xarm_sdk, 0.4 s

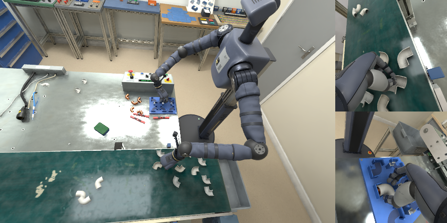R 437 -26 38, -1 -1 -100, -75 66 0, 31, tips 15 24 125, 24 69 125, 7 70 125, -10 41 65, -22 39 59. L 400 533 150, -21 -8 -97, -92 -33 22, 0, tips 15 -38 124, 17 -52 125, 7 -44 72, -10 -40 64, -22 -39 58. Base. Camera 506 752 1011, -9 -56 -83, -99 -2 13
right.set_servo_cartesian([436.8, -25.5, 38.2, -179.7, -0.7, -131.3])
right.set_gripper_position(274)
right.move_thumb(15.3, 23.5, 124.6)
right.move_index(23.8, 69.2, 125.4)
right.move_middle(6.6, 69.7, 125.4)
right.move_ring(-9.5, 40.9, 64.6)
right.move_little(-21.5, 39.2, 58.5)
left.set_servo_cartesian([400.1, 532.7, 149.7, 167.1, 0.1, -70.1])
left.set_gripper_position(0)
left.move_thumb(14.9, -37.9, 124.1)
left.move_index(16.6, -51.7, 125.0)
left.move_middle(6.6, -43.7, 71.8)
left.move_ring(-9.5, -40.2, 64.3)
left.move_little(-21.6, -39.5, 57.7)
base.move(0.0, 0.0, 0.0)

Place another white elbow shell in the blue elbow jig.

right.set_servo_cartesian([437.4, -30.5, 79.7, -179.7, -0.7, -136.5])
right.set_gripper_position(280)
right.move_thumb(14.9, 23.4, 124.7)
right.move_index(23.7, 69.6, 125.4)
right.move_middle(6.6, 70.2, 125.4)
right.move_ring(-9.6, 40.5, 65.5)
right.move_little(-21.4, 39.3, 58.5)
left.set_servo_cartesian([400.0, 532.0, 156.4, 167.1, 0.1, -70.1])
left.move_thumb(14.9, -40.8, 124.2)
left.move_index(16.7, -49.1, 124.1)
left.move_middle(6.6, -43.6, 71.8)
left.move_ring(-9.5, -40.7, 63.6)
left.move_little(-21.4, -39.4, 57.7)
base.move(-0.1, 0.0, 0.0)
